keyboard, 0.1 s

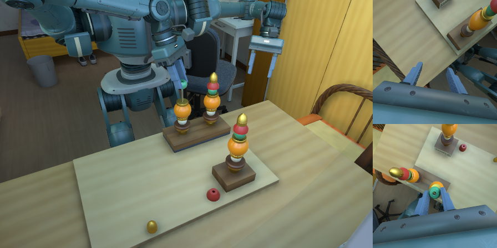R -17 381 687, 31 94 -15, -41 -1 -91, 28. L 265 435 854, -17 91 -38, -91 0 41, 60. Base. Camera 1404, 0 62 79, 100 0 0

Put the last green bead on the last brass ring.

R> f9 x10
